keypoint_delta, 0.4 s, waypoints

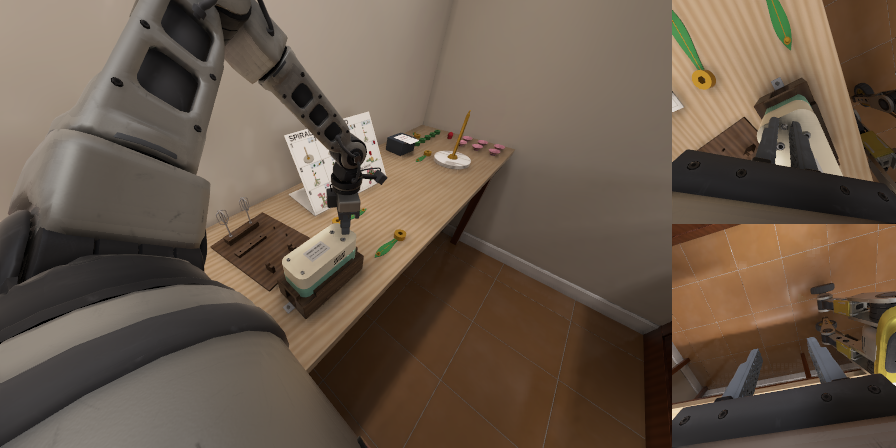R 346 206 -22, 0 100 0, -71 0 -71, 60. L 23 400 433, 0 100 0, 11 0 -99, 16. Base. Head 45 42. Camera 551, 0 67 74, 100 0 0

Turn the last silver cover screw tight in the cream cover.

R500500500 L500500500499501516500501485 B500500500 E499500
